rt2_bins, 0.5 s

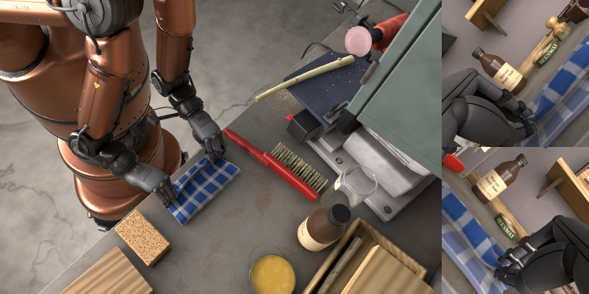R 501 -94 908, 56 11 -82, 80 17 57, 0, tips 13 27 104, 18 39 104, 3 37 105, -11 38 102. L 499 42 909, 57 -10 -82, -81 12 -58, 0, tips 13 -26 104, 18 -39 105, 4 -38 105, -11 -38 102. Camera 725 -238 1630, -28 38 -88, 73 68 6

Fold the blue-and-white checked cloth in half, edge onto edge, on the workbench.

0 121 127 128 128 128 128 255 128 128 128 128 128 128 128 128 128 128 128 128 121 128 128 128 128 128 255 128 128 128 128 128 128 128 128 128 128 128 128
